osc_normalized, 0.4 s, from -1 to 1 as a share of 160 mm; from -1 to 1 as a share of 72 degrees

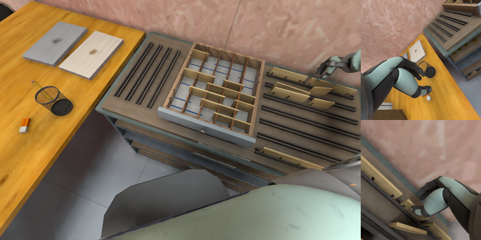R 410 -732 95, 0 0 -100, 81 -59 0, 24, tips 13 21 104, 18 58 106, 3 58 105. L 403 389 229, 0 0 -100, -90 43 0, 25, tips 13 -20 104, 18 -58 105, 3 -58 105. Base. Camera 122 -20 588, 42 -15 -89, -27 -96 3

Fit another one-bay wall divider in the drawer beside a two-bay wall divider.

[0.004, 0.001, -0.061, 0.000, 0.000, 0.000, 0.59, -0.001, 0.026, 0.000, 0.000, -0.037, 0.000, 0.000, -0.031, 0.000, 0.000, 0.000, 0.000, 0.000, 0.000, 0.000, 0.37, 0.000, 0.000, 0.000, 0.000, 0.000, 0.000, 0.000, 0.000, 0.000, 0.000, 0.000, 0.000]
